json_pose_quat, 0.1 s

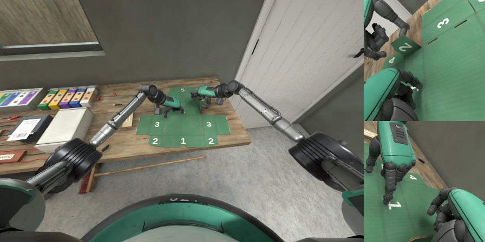R 589 -82 58, 12 24 -96, 56 79 27, 29, tips 18 17 108, 16 79 109, 6 44 74, -10 40 66, -21 39 60. L 542 54 15, 9 3 -100, -33 94 0, 54, tips 14 -1 124, 14 -99 124, 6 -43 71, -10 -40 63, -21 -39 57. Base. Head 1 50. Camera 90 1 533, 62 1 -79, 2 -100 0
{"right": {"position": [0.589, -0.082, 0.058], "rotation": [0.023, 0.297, 0.945, 0.136], "gripper": 0.029, "thumb": [0.018, 0.017, 0.108], "index": [0.016, 0.079, 0.109], "middle": [0.006, 0.044, 0.074], "ring": [-0.010, 0.040, 0.066], "little": [-0.021, 0.039, 0.060]}, "left": {"position": [0.542, 0.054, 0.015], "rotation": [0.046, -0.170, 0.984, 0.009], "gripper": 0.054, "thumb": [0.014, -0.001, 0.124], "index": [0.014, -0.099, 0.124], "middle": [0.006, -0.043, 0.071], "ring": [-0.010, -0.040, 0.063], "little": [-0.021, -0.039, 0.057]}, "base": [0.000, 0.000, 0.000], "head": [0.016, 0.865]}

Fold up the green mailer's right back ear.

{"right": {"position": [0.595, -0.069, 0.047], "rotation": [0.020, 0.333, 0.937, 0.102], "gripper": 0.035, "thumb": [0.015, 0.012, 0.110], "index": [0.016, 0.079, 0.108], "little": [-0.021, 0.039, 0.059]}, "left": {"position": [0.543, 0.058, 0.000], "rotation": [0.037, -0.170, 0.984, 0.026], "gripper": 0.039, "thumb": [0.016, -0.018, 0.125], "index": [0.016, -0.077, 0.126], "middle": [0.006, -0.043, 0.068], "ring": [-0.010, -0.040, 0.060], "little": [-0.020, -0.039, 0.054]}, "head": [0.017, 0.864]}
